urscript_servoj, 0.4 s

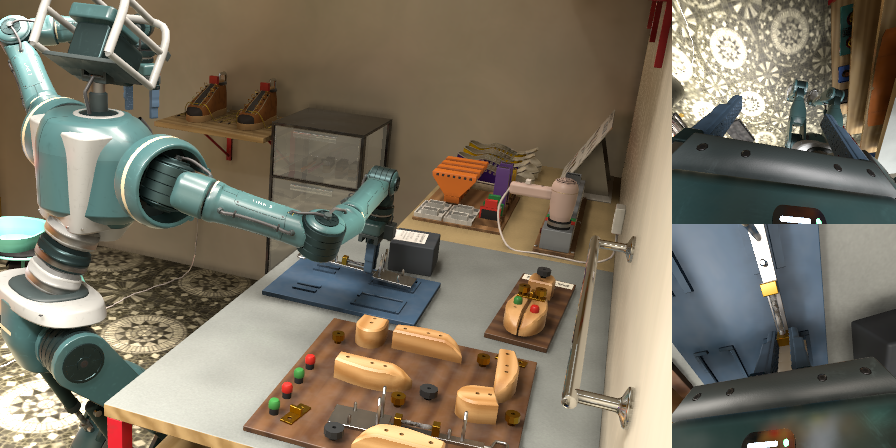R joints 67 50 -58 78 -104 100 -92, 527 -345 48, -2 5 -100, 90 44 0, 16. L joints 0 127 32 117 -43 96 -139, 301 288 316, 0 0 -100, 0 -100 0, 110. Torso joints 311. Base. Camera -756 -1481 728, 68 66 -32, 72 -69 7
servoj([1.1611, 0.8642, -1.0136, 1.3672, -1.8235, 1.7416, -1.6109]) # right
rq_move(219) # right
servoj([0.0023, 2.2095, 0.5539, 2.0496, -0.7550, 1.6726, -2.4319]) # left
rq_move(0) # left
set_torso([0.311])
set_base([0.000, 0.000, 0.0000])

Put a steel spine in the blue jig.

servoj([1.1472, 0.8686, -1.0316, 1.3929, -1.8641, 1.7155, -1.5935]) # right
rq_move(240) # right
